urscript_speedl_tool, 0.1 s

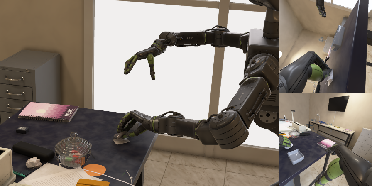R 30 618 1904, -12 83 -54, -94 -27 -20, 96, tips 15 -12 123, 21 106 124, 4 106 125, -13 107 122, -28 104 102. L -28 731 1547, -75 66 6, 38 50 -78, 0, tips 15 -36 125, 20 -50 126, 5 -50 127, -13 -47 122, -28 -49 109. Camera 756, 1 35 94, 100 -4 0

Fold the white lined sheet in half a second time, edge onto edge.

speedl(in_tool([0.000, 0.000, 0.000, 0.00, 0.00, 0.00]), a=5) # right
rq_move(0) # right
set_thumb([0.000, 0.000, 0.000]) # right
set_index([0.000, 0.000, 0.000]) # right
set_middle([0.000, 0.000, 0.000]) # right
set_ring([0.000, 0.000, 0.000]) # right
set_little([0.000, 0.000, 0.000]) # right
speedl(in_tool([-0.053, -0.041, -0.053, 0.00, 0.17, 0.43]), a=5) # left
rq_move(255) # left
set_thumb([0.000, 0.000, 0.000]) # left
set_index([0.000, 0.000, 0.000]) # left
set_middle([0.000, 0.000, 0.000]) # left
set_ring([0.000, 0.000, 0.000]) # left
set_little([0.000, 0.000, 0.000]) # left
